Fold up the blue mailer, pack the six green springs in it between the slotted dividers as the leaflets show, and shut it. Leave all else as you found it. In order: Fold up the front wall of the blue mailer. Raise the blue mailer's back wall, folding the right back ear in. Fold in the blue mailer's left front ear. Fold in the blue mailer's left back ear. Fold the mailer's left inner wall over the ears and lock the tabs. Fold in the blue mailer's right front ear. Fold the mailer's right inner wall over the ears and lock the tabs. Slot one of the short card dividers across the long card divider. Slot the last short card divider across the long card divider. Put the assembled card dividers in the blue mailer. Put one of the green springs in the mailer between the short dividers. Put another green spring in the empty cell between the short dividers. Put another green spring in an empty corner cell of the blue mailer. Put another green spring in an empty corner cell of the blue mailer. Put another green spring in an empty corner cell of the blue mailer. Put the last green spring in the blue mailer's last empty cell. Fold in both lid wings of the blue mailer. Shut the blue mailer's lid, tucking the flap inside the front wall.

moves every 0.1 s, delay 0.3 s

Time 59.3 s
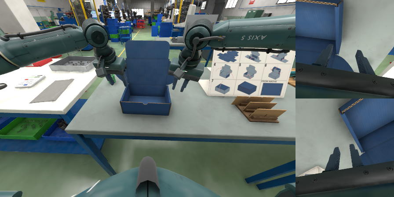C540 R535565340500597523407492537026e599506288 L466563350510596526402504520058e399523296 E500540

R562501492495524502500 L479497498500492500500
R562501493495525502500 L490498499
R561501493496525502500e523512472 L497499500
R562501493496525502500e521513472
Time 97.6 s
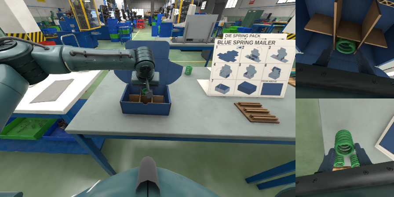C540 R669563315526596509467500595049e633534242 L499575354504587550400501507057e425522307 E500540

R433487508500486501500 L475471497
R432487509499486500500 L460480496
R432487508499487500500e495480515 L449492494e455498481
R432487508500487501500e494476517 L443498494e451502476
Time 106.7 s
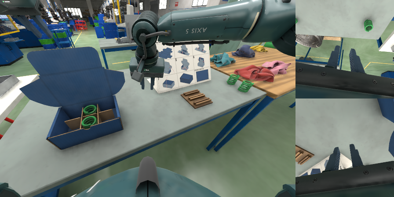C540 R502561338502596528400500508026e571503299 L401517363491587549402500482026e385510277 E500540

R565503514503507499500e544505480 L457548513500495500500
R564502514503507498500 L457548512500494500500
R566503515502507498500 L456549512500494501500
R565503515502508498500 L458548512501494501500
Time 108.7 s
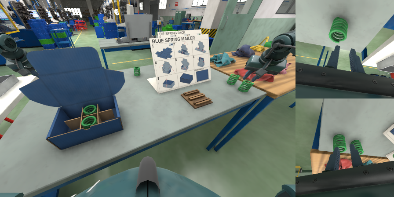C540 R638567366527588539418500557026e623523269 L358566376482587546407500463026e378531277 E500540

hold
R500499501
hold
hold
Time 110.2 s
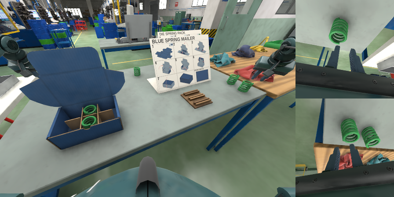C540 R651570371530587540421500562026e620525275 L358569376482587546407500463026e378532277 E500540

L500504500
R500501500
L500500500
R500500500
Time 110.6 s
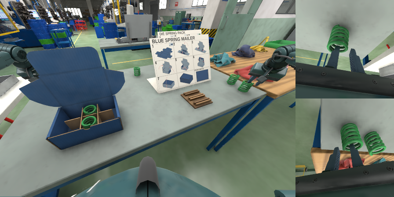C540 R652577372530587540421499561026e620528277 L358576377481587546407500463026e378535278 E500540

hold
R500500500500500500474 L500500500500500500474
hold
R500500500
hold
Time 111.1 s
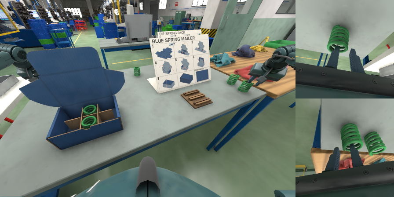C540 R652577372530587540421499561026e620528277 L358576377482587546407500463026e378535278 E500540

hold
hold
hold
hold
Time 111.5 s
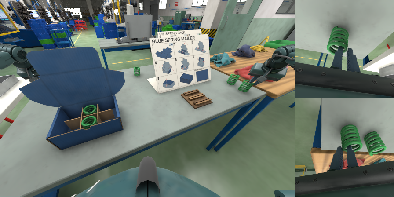C540 R652577372530587540421500561012e620528277 L358576377482587546407500463012e378535278 E500540

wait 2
R500494500 L500494500
R500484500 L500484500
R499475500 L500475500
R499471500 L500471499e503486502
R500477500 L500477500
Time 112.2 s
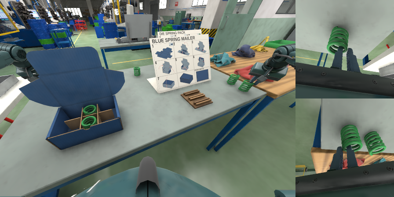C540 R652576372530587539421500561011e620528276 L358575377481587546407500463012e378535277 E500540

R500488500 L500488500
hold
hold
hold
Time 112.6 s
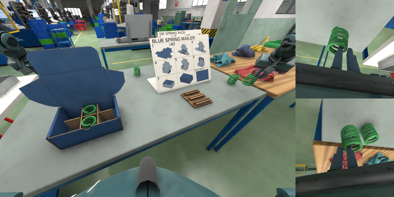C540 R652566372530587539421500561011e618525277 L358565377482587546407500463012e379530279 E500540

B496499504
B484497515
B468493530
L499497497501499500500 B455489542
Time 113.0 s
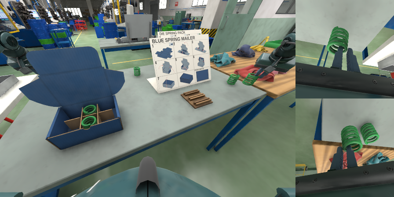C540 R652566372530587539421500561010e618524277 L358565377481587546407500463012e380530279 E500540

B450487547
B452488545
B462491536
B476495523
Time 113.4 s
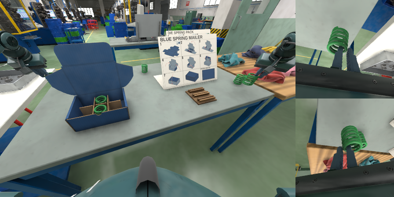C540 R652566372530587539421500561010e619524278 L358565377481587546407500462012e380530284 E500540

hold
L501501502
hold
hold
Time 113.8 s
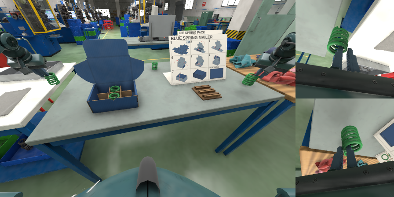C540 R652566372531587540421500562010e618525278 L358565377481586547407500462012e379530280 E500540

hold
hold
hold
L510496493
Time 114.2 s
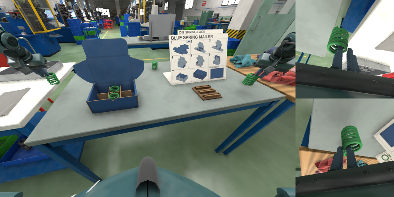C540 R652566372530587539421500561010e618525277 L358565377481587546407500462012e379530278 E500540

L523492486500501500500
L537487477500502500500
L547484471500503499500
L551483468501503499500
L552482468500503499500
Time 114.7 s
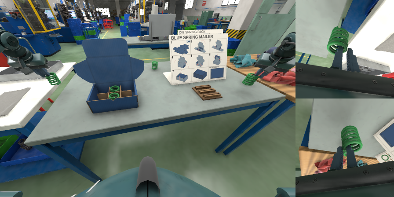C540 R652566372530587539421500561010e618524277 L363564374481587546407499463012e377530275 E500540

L553482467500503499500e495494487
L554482468500503500500e497492490
L554484469500503500500
L554488472500504499500
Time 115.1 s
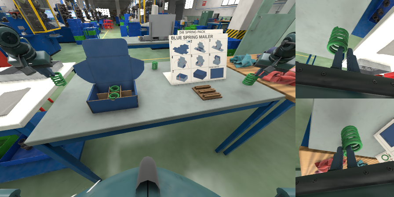C540 R652566372530587539421500561010e618524277 L383557361483586547406500467012e372530266 E500540

L557492476500504499500
L559496481500505499500
L562501487500506500500e515486523
L561505490500506500500e518485526
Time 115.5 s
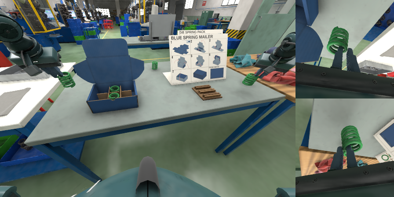C540 R652566372530587539421500561010e618525277 L406551348485586548404500471012e372527264 E500540

L551505493500505499500e518488524
L536503495500503499500e514492518
L518501497500502499500e508496509
L506500499e503499503
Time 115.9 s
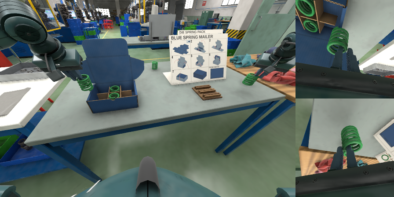C540 R652566372530587539421500562010e618524277 L431551341489586549402499479012e378522273 E500540

hold
hold
hold
hold
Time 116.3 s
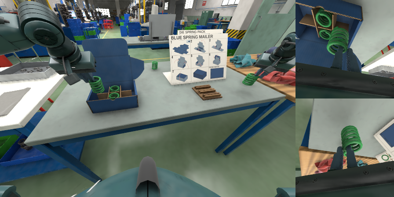C540 R652566372530587539421500561010e618524277 L441552340491587549402500482012e381520277 E500540

hold
R501499499
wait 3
L501510498
L501521497
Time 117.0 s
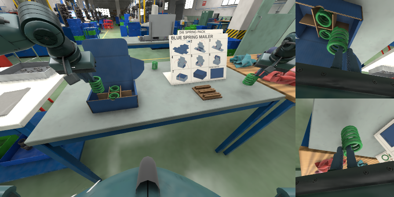C540 R652566372530587539421500561010e618525277 L441552340491587549402500482012e381520277 E500540

L500525497
L500521498
L500513499
hold
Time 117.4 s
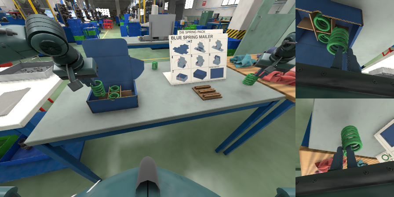C540 R652566372530587539421500561010e618524277 L441558339491587549402500482012e381522277 E500540

hold
hold
hold
L500505500
L500512500
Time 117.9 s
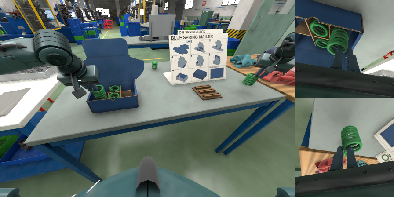C540 R652566372530587539421500561010e618525277 L441563339491587549402500482012e380524277 E500540

L500520499
L500522499e499505500
L500522499
L500516500
L500509500
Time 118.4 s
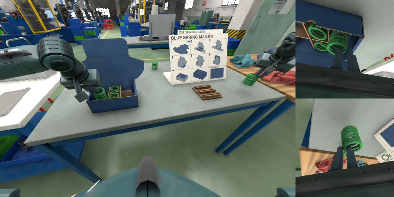C540 R652566372530587539421500561010e618525277 L441568339491587549402500482012e380526278 E500540

hold
L500500499
hold
R498498500 L500500499500500500510
